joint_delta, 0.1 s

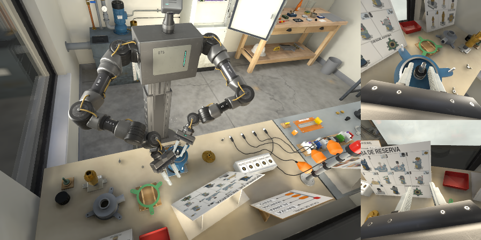R joints 72 39 -81 99 -36 -37 -79, 687 -170 258, 73 31 -62, 39 -92 0, 44. L joints 73 15 -117 105 0 -46 -90, 514 -74 158, 55 -61 -57, -75 -66 0, 38. Torso joints 873. Base. Camera 985 -350 1082, -57 31 -76, 36 93 11

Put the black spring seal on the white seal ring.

L500500500500499500501503 B500500500
